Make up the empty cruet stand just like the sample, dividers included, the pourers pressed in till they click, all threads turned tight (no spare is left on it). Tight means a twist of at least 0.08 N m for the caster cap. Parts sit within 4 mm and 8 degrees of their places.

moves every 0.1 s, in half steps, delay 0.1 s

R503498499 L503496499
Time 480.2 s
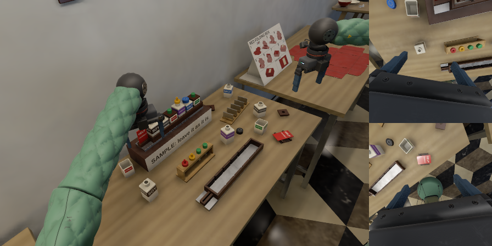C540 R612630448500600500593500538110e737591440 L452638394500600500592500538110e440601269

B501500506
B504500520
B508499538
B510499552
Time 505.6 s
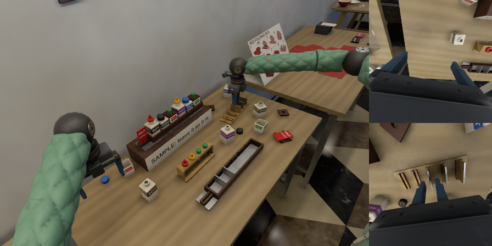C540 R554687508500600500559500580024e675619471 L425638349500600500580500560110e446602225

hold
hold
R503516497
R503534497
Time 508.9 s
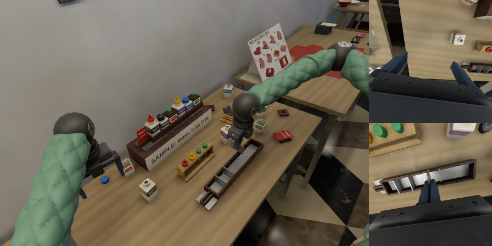C540 R537676408494600506568500573003e648612469 L425639349500600500580500560110e446601226

R501532486e482516498
R502522496
R503512500
R503506500
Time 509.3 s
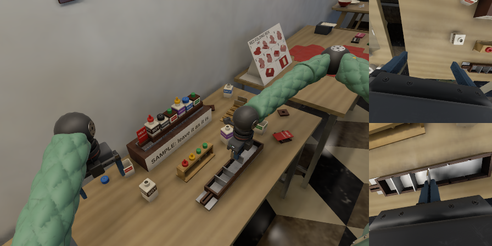C540 R536682405493600507568500573003e646614468 L425638349500600500580500560110e446602226

R503504500
hold
hold
hold
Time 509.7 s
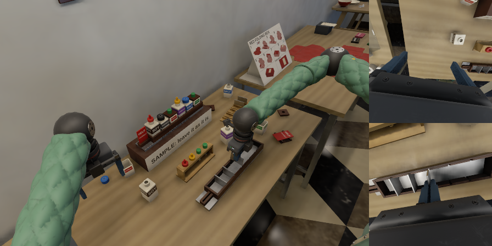C540 R536684405493600506568500573003e646614468 L425638349500600500580500560110e446602226

R501500499
R501502499500502500500
R503504500
R503504500
R504504499
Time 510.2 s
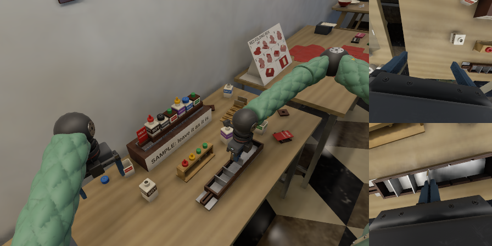C540 R536685405493600506569500572003e646615468 L425638349500600500580500560110e446602226

R504506496
R506506498
R504506499
R503504500
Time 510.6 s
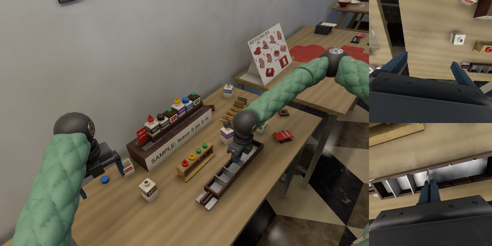C540 R537687405493600507569500572003e646616468 L425638349500600500580500560110e446602226

R500506500496500498500
R500506500493500495500
R501508501495500494500
R501508501495500494500
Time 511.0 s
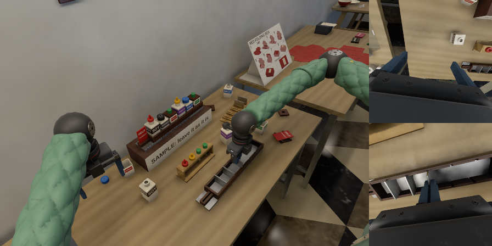C540 R536689405496600503569500573003e645618468 L425638349500600500580500560110e446602226

R501510501495500494500
R501508501496500496500
R501508499
R501508499
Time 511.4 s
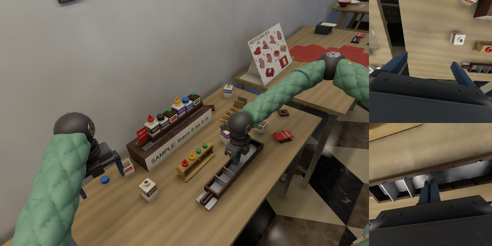C540 R536691405500600500569500572003e645620468 L425638349500600500580500560110e446602226

R503510500
R503508500
hold
R501500499500500500510
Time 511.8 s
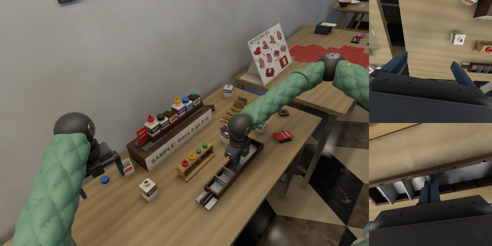C540 R536693405500600500569500572003e645621468 L425638349500600500580500560110e446602226

R501498499500500500508
hold
R503498500
hold
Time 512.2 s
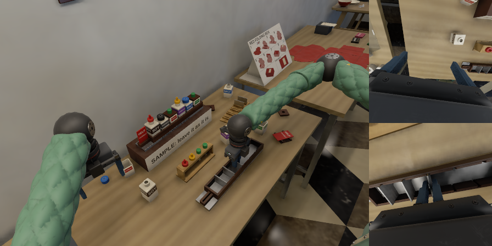C540 R536693405500600500569500572011e644621468 L425638349500600500580500560110e446602226

hold
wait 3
R501480499
R503462500
R504450504
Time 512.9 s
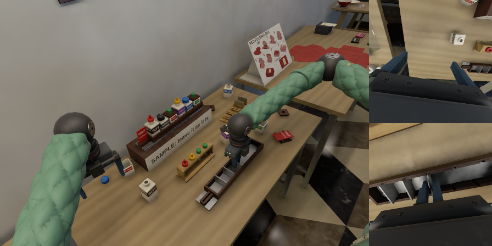C540 R536690405500600500569500573011e645619468 L425638349500600500580500560110e446602226

R506450513500500500513
R512452543
R518458575500498500500e548482508
R524468599499496501500e558484508
